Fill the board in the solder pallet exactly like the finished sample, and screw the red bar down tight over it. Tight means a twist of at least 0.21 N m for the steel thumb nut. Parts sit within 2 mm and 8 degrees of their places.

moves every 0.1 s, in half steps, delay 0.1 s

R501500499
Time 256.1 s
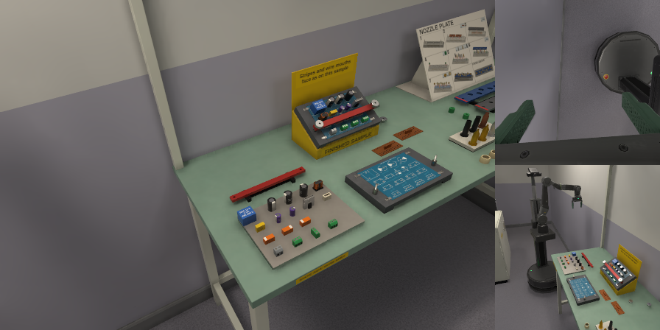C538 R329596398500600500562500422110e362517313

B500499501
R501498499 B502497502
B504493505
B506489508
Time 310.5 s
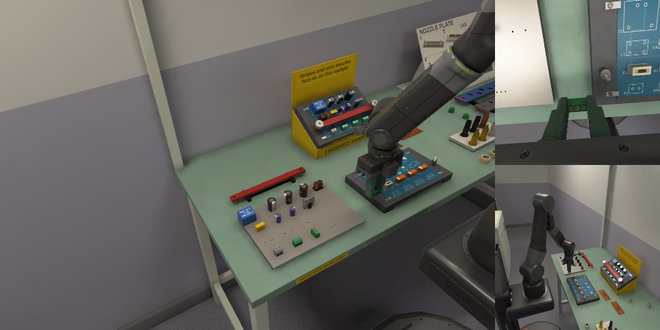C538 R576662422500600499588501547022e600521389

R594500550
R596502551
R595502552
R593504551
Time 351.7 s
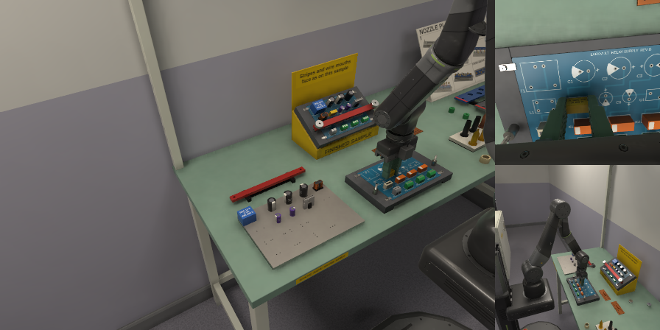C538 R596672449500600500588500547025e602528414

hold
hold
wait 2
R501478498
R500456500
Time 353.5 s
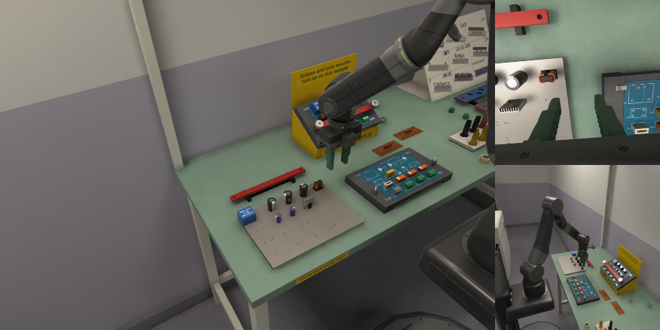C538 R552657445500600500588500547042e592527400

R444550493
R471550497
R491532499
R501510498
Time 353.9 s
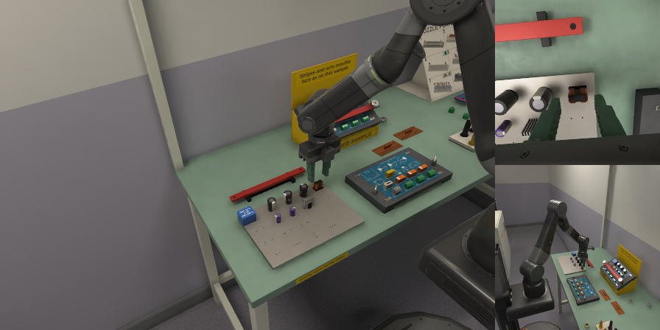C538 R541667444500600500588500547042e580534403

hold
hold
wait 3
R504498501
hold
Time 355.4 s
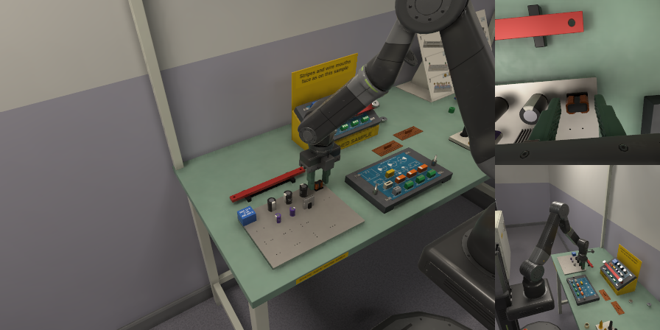C538 R541674444500600500588500547042e576538405

hold
R503498499500500500460
R501498498500500500460
R501498498502500501460
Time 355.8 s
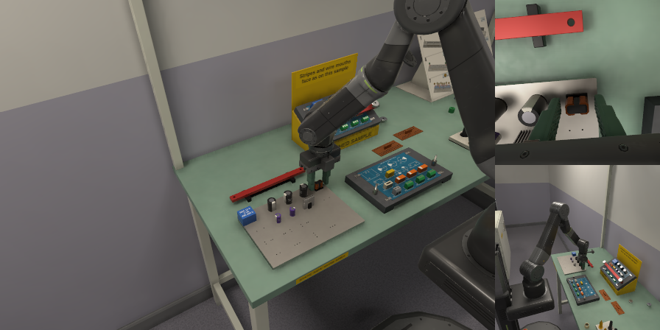C538 R541674444500600500588500547040e575538406

R501498498502500501471
R503498499500500500500
hold
hold
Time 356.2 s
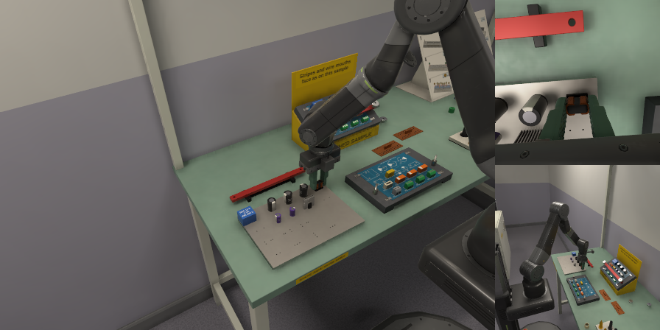C538 R541674444500600500588500547026e575538405

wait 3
R503488499
R506474499
R524452500
R549438499
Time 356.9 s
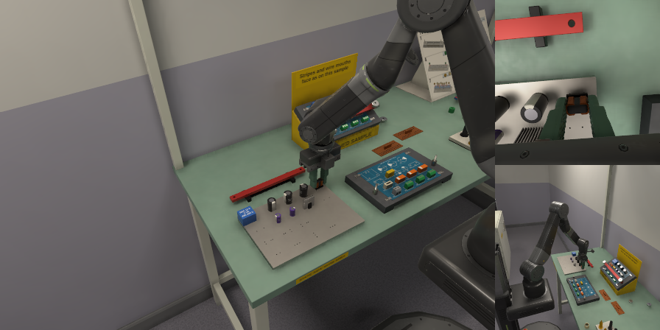C538 R541671444500600500588500547026e577537405

R578448500
R599468500
R611486500
R614496500
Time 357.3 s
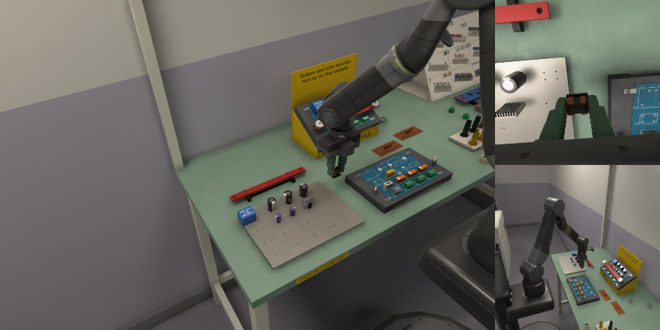C538 R556661444499600500588501547026e590528401

R611504500
R607512500
R582528500
R553538500
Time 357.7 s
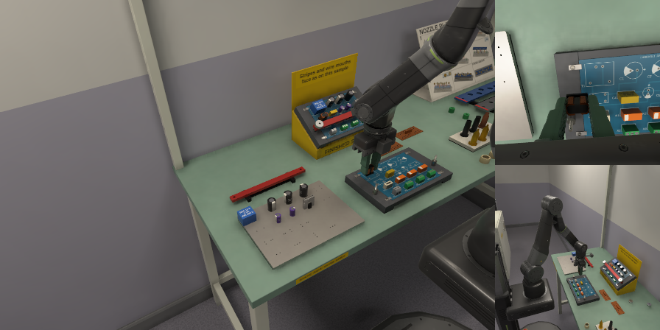C538 R580662444499600500588501547026e601524402

R524528500
hold
hold
R501498498
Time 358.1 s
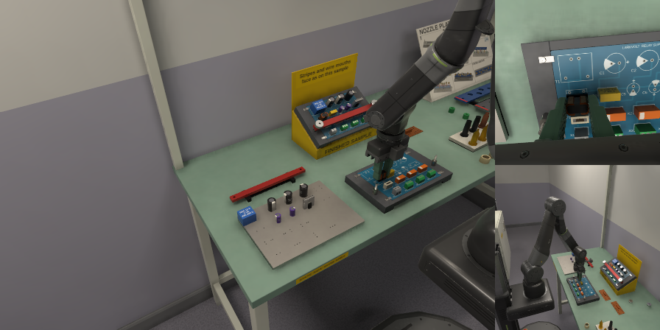C538 R587668444500600500588500547026e601526406

hold
R500502500
R500506500
R501508498
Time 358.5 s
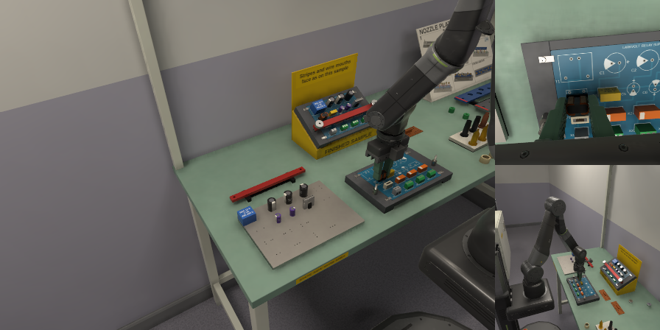C538 R587668444500600500588500547026e600526406

R501508498
hold
hold
hold
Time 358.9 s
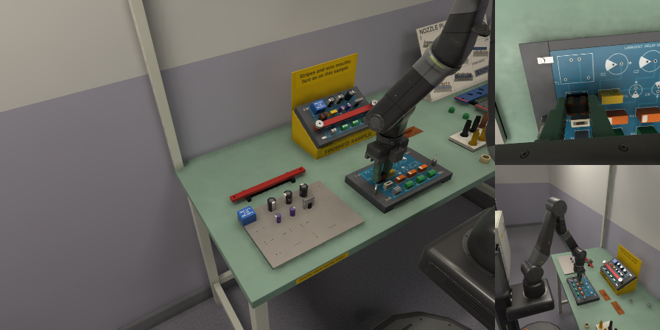C538 R587669444500600500588500547026e599526407

R501504498
R501506498500500500510
R501504498500500500506
hold
hold
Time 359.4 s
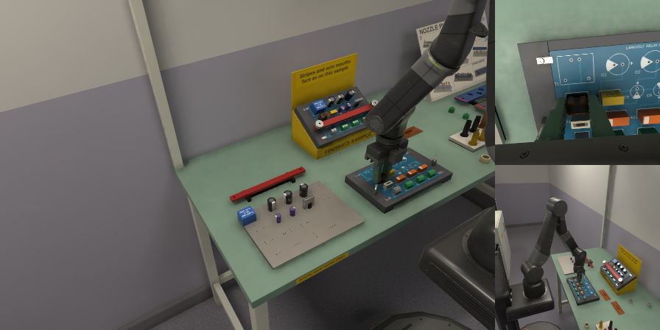C538 R587670444500600500588500547026e598527408

hold
hold
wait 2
R502468501
R497438498
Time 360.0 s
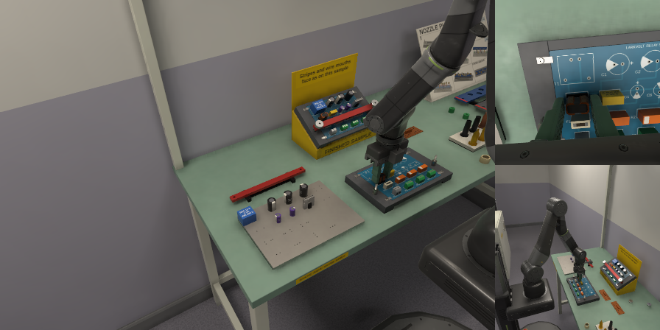C538 R587670444500600500588500547032e598527408

R475434488
R445452477500500500516
R418472471
R404490466
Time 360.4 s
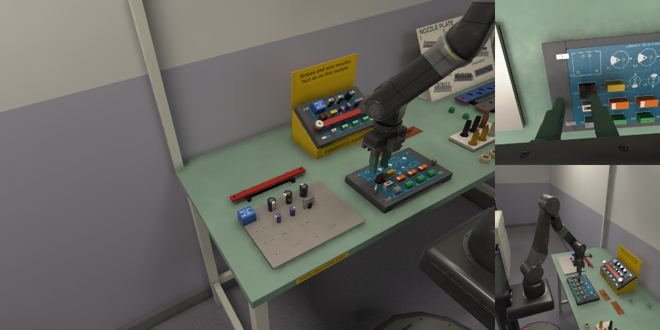C538 R581658442500600500588500547032e605522398

R398498465
R398500465
R398502465
R399506463
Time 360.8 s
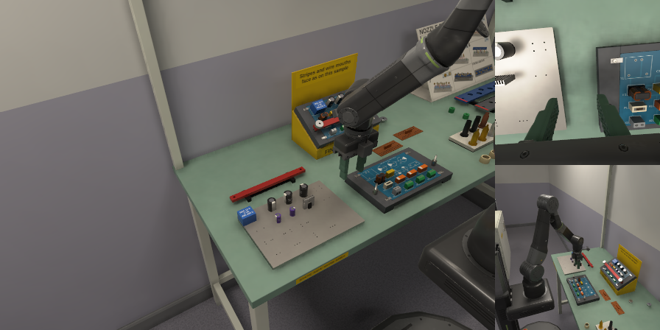C538 R559657435500600500588499547048e596524394

R399510463
R406518468
R428532475
R454540483
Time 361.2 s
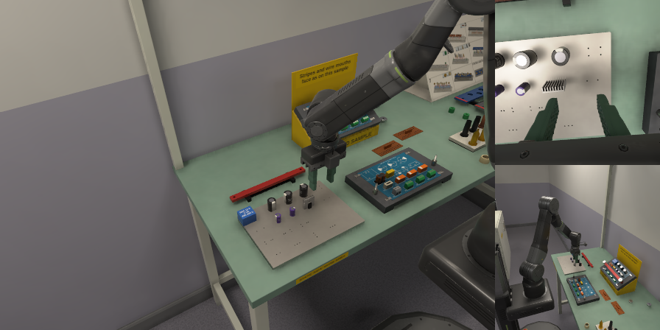C538 R538659427500600500588499547048e584529391

R481528492
R497510498
hold
hold
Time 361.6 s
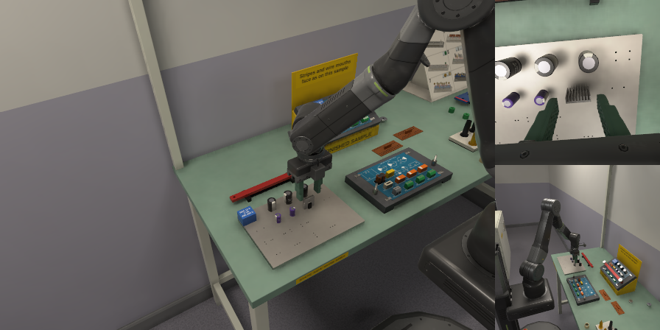C538 R531665425500600500588500547048e577533392

R503514499
R503530499
R503532499
R503522499
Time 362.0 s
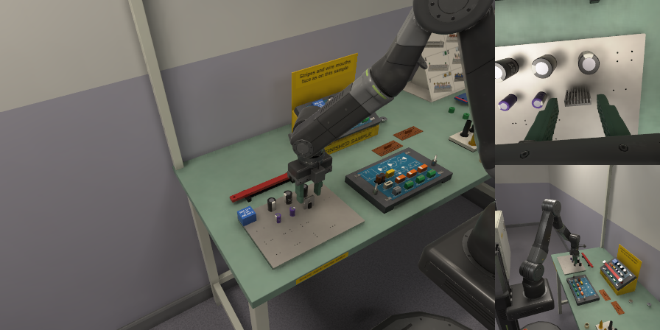C538 R531668425500600500588500547048e574534393

R503510499
hold
hold
R503498499500500500460
R503498499500500500460
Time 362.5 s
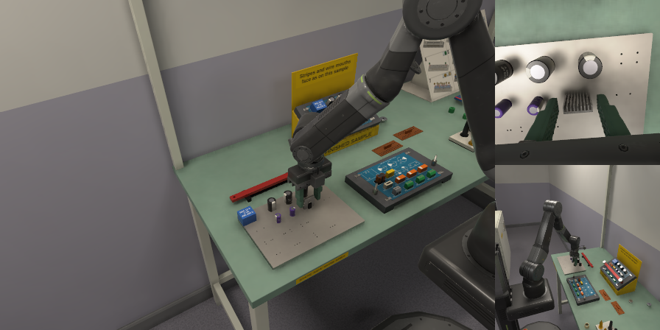C538 R531672425500600500588500547048e572536393

R503498499500500500460
R503498499500500500460
R503498499500500500490
R502498501500500500490
R502498501500500500490
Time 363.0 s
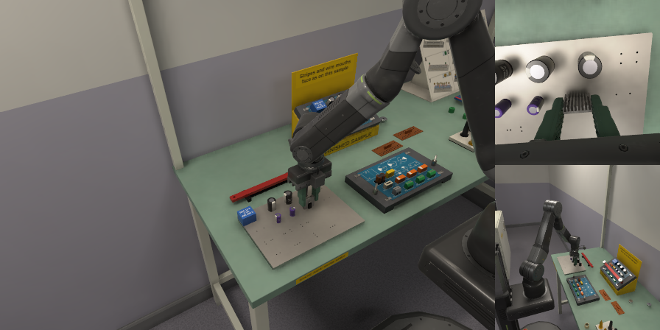C538 R531671425500600500588500547033e572536393

R503500499
hold
hold
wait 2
R503488499
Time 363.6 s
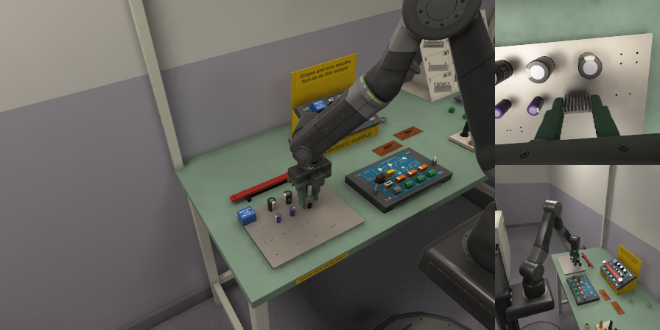C538 R531672425500600500588500547033e572536393

R506474502
R525454510
R551442520
R577448533
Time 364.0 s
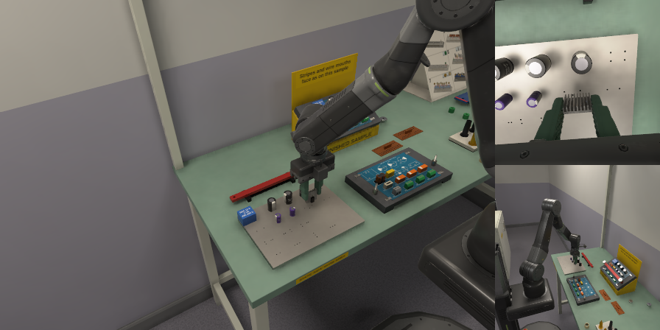C538 R535665427500600500588500547033e577533393

R594464540
R601478544500500500500
R602486545
R603490544
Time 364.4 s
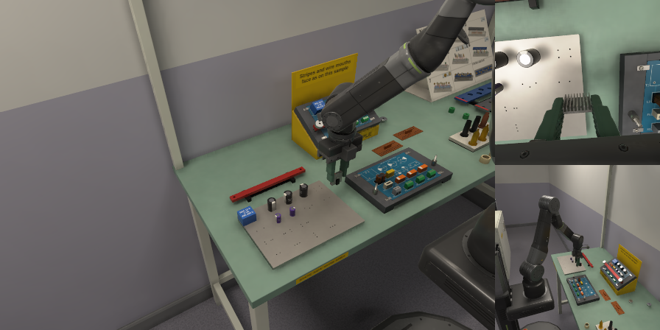C538 R554658435499600500588501547033e591526394

R603494544
R605496545
R604500546
R602500545
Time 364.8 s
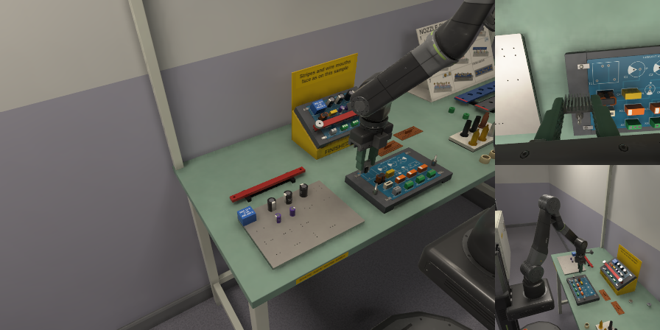C538 R577657444499600499588501547033e603522398

R602502545
R604504546
R604508546
R602514545
